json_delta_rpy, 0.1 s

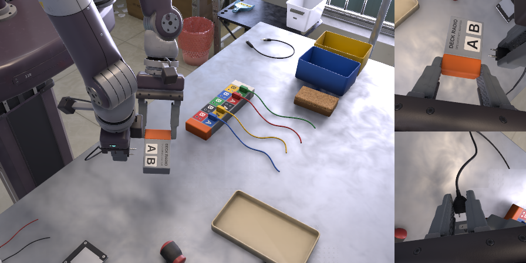R 375 -86 144, -24 18 -95, -53 80 29, 21. L 413 -7 152, 20 -43 -88, -81 -57 10, 54. Camera 808 -472 723, -39 61 -69, 84 54 1

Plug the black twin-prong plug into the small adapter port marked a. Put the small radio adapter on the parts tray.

{"right": {"position": {"x": 1.5, "y": 0.6, "z": 0.1}, "rotation": {"roll": -0.2, "pitch": 0.3, "yaw": -0.1}, "grip": 0.00}, "left": {"grip": 0.47}}
